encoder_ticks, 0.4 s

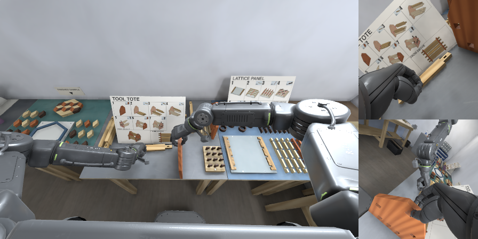R joints 80 31 -104 103 95 -41 -29, 418 8 210, -3 -2 -100, -7 100 -2, 9, tips 13 28 104, 19 50 105, 5 49 105, -8 33 49, -17 32 46. L joints 67 53 -120 116 6 -56 106, 417 197 89, 0 -4 -100, -100 0 0, 0, tips 15 -43 96, 18 -49 102, 5 -45 99, -8 -34 49, -18 -32 46. Torso joints 926. Base. Camera 130 3 740, 63 1 -78, 2 -100 0
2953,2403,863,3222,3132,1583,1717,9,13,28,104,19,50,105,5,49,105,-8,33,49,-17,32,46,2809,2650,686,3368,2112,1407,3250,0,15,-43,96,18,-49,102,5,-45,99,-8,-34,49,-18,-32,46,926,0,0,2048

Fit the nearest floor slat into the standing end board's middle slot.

2953,2403,863,3222,3131,1583,1717,0,14,49,96,18,41,101,4,38,100,-8,33,49,-17,32,46,2727,2542,692,3251,2057,1407,3322,0,16,-49,92,18,-44,100,4,-43,98,-8,-34,49,-17,-32,45,925,0,0,2048
